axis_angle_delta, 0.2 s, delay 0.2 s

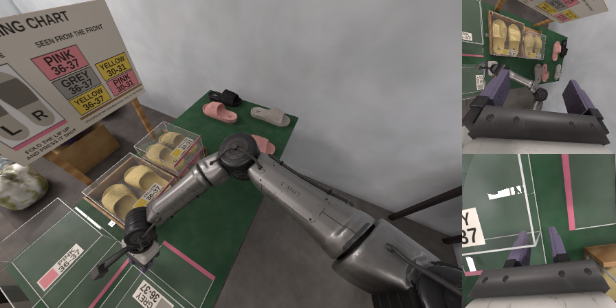R 422 157 49, -20 42 -88, 91 42 0, 34. L 505 168 655, 55 -33 -76, 30 -77 56, 94. Base. Head -36 52. Camera 221 -44 660, 50 -36 -79, -59 -81 0

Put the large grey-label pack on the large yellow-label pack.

right position: -0.1 0.3 -0.8; rotation: 0.19 -0.88 -0.44 0.1
left position: 0.0 0.0 -0.1
base: 0.0 0.0 0.0
head: 0.0 0.2
